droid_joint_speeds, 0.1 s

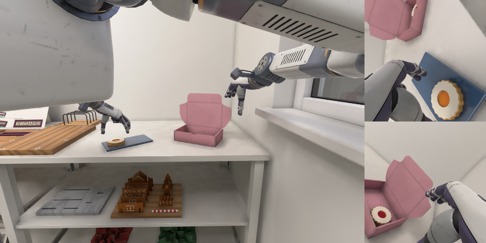R joints 61 55 -71 98 94 -24 -23, 616 -147 207, 30 36 -88, 56 68 47, 96, tips 15 -12 123, 21 106 124, 4 106 125, -13 107 122, -28 104 102. L joints 24 88 -67 134 14 -37 39, 374 318 72, 18 24 -95, -79 62 1, 92, tips 14 7 124, 24 -101 125, 6 -100 125, -10 -41 66, -22 -39 59. Torso joints 797. Base. Camera -64 -407 305, 77 59 -24, 60 -80 -1

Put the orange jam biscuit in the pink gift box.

[-0.01, 0.03, 0.01, 0.03, 0.00, 0.01, 0.00, 0.00, 0.000, 0.000, 0.000, 0.000, 0.000, 0.000, 0.000, 0.000, 0.000, 0.000, 0.000, 0.000, 0.000, 0.000, 0.000, -0.12, -0.14, -0.06, -0.16, -0.30, 0.04, 0.16, 0.04, 0.000, 0.000, 0.000, 0.000, 0.000, 0.000, 0.000, 0.000, 0.000, 0.000, 0.000, 0.000, 0.000, 0.000, 0.000, 0.000, 0.000, 0.000, 0.00]
